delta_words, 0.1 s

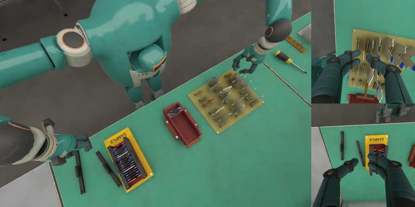R -266 477 22, 0 100 0, 85 0 53, 21, tips 0 -20 145, 12 18 147, -12 18 147. L 415 614 421, -4 100 3, 61 5 -79, 12, tips 0 15 145, 12 -14 146, -12 -14 146. Base. Camera 713, -3 93 36, 100 3 0

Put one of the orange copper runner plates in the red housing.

R right 0 open 1t500500500i500501500m500501500 L right 1 down 2 tipaway 0t500500500i500500500m500500500 B500500500
